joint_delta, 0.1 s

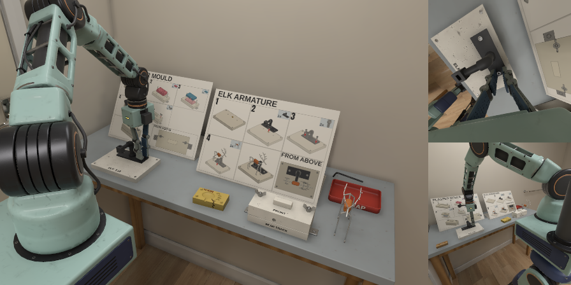R joints -47 57 -28 84 32 48 105, 531 272 49, -1 -1 -100, 99 -13 0, 16. Torso joints 417. Camera -207 -438 636, 77 43 -48, 50 -87 2

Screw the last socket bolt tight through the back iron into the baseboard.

R537484562502429480266500
